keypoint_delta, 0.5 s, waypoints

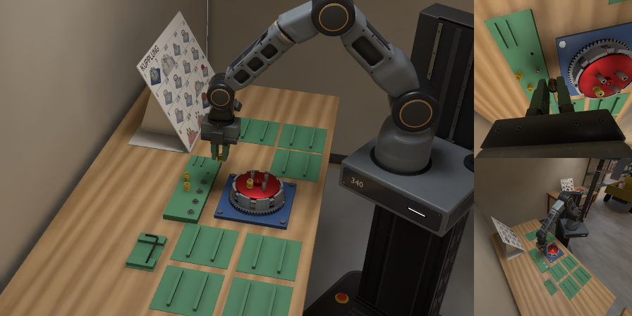R -8 978 1454, 1 100 0, 98 -1 -21, 16. Base. Camera 1088, 2 56 83, 100 -4 0

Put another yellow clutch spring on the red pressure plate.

R600479460505500499496500500 B500500500
